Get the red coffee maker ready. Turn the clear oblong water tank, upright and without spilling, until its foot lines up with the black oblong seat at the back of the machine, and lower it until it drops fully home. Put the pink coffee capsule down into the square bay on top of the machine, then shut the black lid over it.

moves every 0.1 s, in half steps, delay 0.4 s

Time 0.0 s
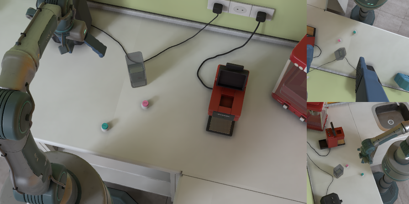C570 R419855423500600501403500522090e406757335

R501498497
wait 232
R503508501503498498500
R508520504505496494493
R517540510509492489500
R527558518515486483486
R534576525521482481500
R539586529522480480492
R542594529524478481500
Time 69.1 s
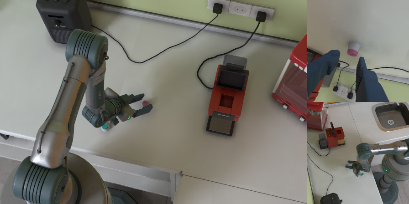C570 R467975428561562549437501578043e433841414

hold
hold
R499498498500500500460
R499498498500500500460
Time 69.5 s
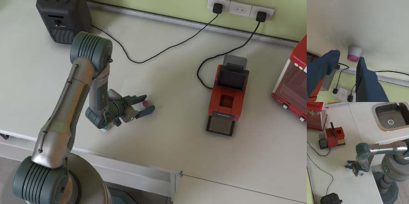C570 R469978428561562549437501577043e435844413

R499498498500500500460
hold
R499496498500500500473
hold
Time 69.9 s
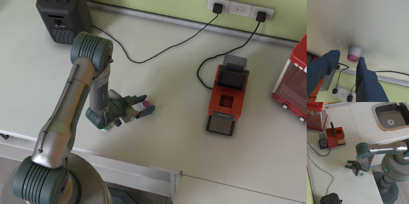C570 R469978428561562549437501577043e436844413

R499492498
R499480498
R499466498
R501454497
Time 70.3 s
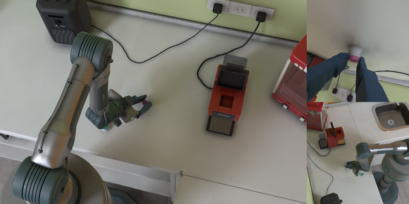C570 R469977428561563549436501577023e436844413

R501450497
R500458500
R499472498
hold
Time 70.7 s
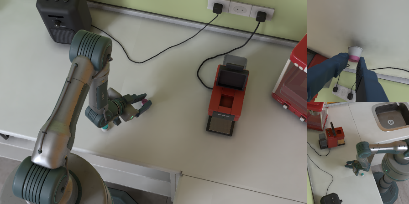C570 R469973428560563549436501577023e435840413

hold
hold
hold
hold
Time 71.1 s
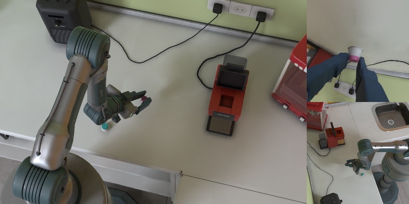C570 R469966428560563549436501577023e435832411

hold
hold
hold
hold
hold
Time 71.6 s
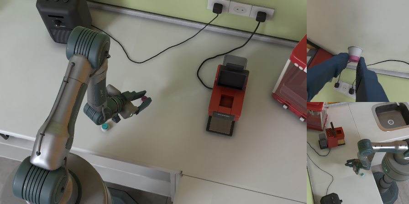C570 R469966428560563549437501577023e435832411

hold
hold
hold
hold
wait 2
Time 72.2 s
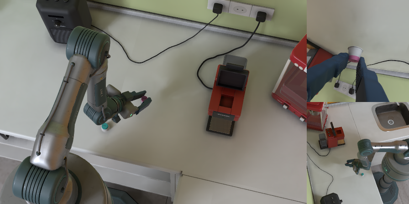C570 R469966428560563549437501577023e435832411

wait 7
R508490497
R518478495502502499500
R536462490
R551450487500504500500
R566436484
R575426482500504500500
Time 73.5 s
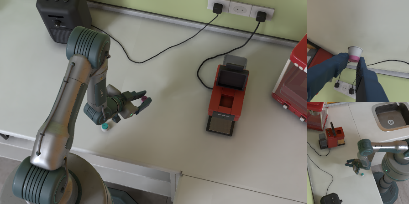C570 R470965428561563549437501577023e435831411

R579424480501506502500
R577424481
R577424481500504500500
R577422481499506498500
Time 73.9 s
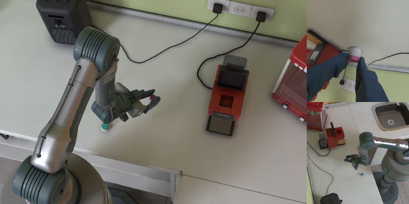C570 R480955426562562548438501579023e444821403

R575422482501506497500
R575424482502506499500
R579432480
R585444478500504500500
